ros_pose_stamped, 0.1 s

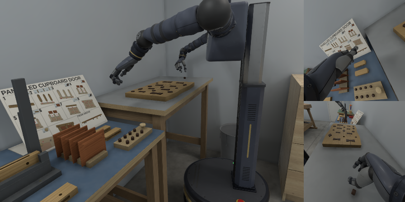R 347 -527 920, -36 31 -88, 62 78 3, 19, tips 15 23 124, 16 70 125, 6 44 74, -10 40 66, -21 39 59. L 467 385 973, 0 0 -100, -100 0 0, 0, tips 64 -96 80, 23 -81 105, 5 -84 111, -13 -78 106, -32 -69 91. Base. Camera 92 1173 1133, 30 -91 -27, -95 -30 -5
right_pose: {position: {x: 0.3468, y: -0.5269, z: 0.9196}, orientation: {x: -0.315, y: -0.917, z: -0.092, w: 0.226}}
right_gripper: {position: 0.0192}
right_thumb: {thumb_x: 0.0155, thumb_y: 0.0229, thumb_z: 0.1243}
right_index: {index_x: 0.0156, index_y: 0.0703, index_z: 0.1254}
right_middle: {middle_x: 0.0061, middle_y: 0.0439, middle_z: 0.0738}
right_ring: {ring_x: -0.0099, ring_y: 0.0403, ring_z: 0.0656}
right_little: {little_x: -0.0214, little_y: 0.0393, little_z: 0.0592}
left_pose: {position: {x: 0.4665, y: 0.3848, z: 0.9730}, orientation: {x: -0.707, y: 0.708, z: 0.000, w: 0.002}}
left_gripper: {position: 0.0000}
left_thumb: {thumb_x: 0.0642, thumb_y: -0.0960, thumb_z: 0.0797}
left_index: {index_x: 0.0232, index_y: -0.0806, index_z: 0.1048}
left_middle: {middle_x: 0.0045, middle_y: -0.0842, middle_z: 0.1108}
left_ring: {ring_x: -0.0134, ring_y: -0.0780, ring_z: 0.1059}
left_little: {little_x: -0.0315, little_y: -0.0686, little_z: 0.0911}
base: {forward: 0.0000, left: 0.0000, turn_left: 0.000}

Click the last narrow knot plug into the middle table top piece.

right_pose: {position: {x: 0.3428, y: -0.5663, z: 0.9001}, orientation: {x: -0.345, y: -0.899, z: -0.103, w: 0.249}}
right_thumb: {thumb_x: 0.0145, thumb_y: 0.0229, thumb_z: 0.1243}
right_index: {index_x: 0.0146, index_y: 0.0704, index_z: 0.1253}
right_middle: {middle_x: 0.0060, middle_y: 0.0438, middle_z: 0.0739}
right_ring: {ring_x: -0.0101, ring_y: 0.0409, ring_z: 0.0660}
right_little: {little_x: -0.0214, little_y: 0.0388, little_z: 0.0594}
left_pose: {position: {x: 0.4666, y: 0.3849, z: 0.9727}, orientation: {x: -0.707, y: 0.708, z: 0.000, w: 0.002}}
left_thumb: {thumb_x: 0.0636, thumb_y: -0.0965, thumb_z: 0.0792}
left_index: {index_x: 0.0233, index_y: -0.0805, index_z: 0.1048}
left_ring: {ring_x: -0.0134, ring_y: -0.0779, ring_z: 0.1059}
left_little: {little_x: -0.0316, little_y: -0.0692, little_z: 0.0917}
